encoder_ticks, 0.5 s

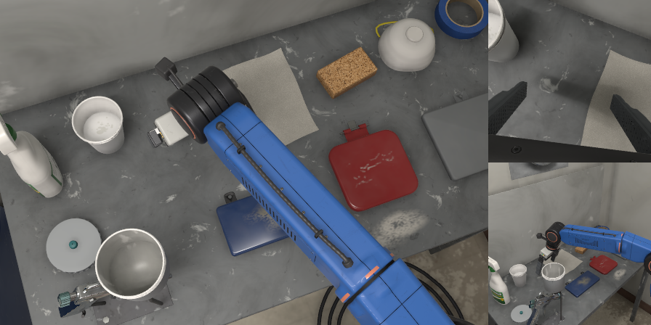R joints -20 11 85 -3 66 9, 959 171 72, 32 7 -95, 21 -98 0, 128. Camera 550 236 1094, 28 -13 -95, -34 -94 3
1817,2171,3010,2015,2797,2147,128

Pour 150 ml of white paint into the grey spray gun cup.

1772,2108,3152,2041,2522,2065,128
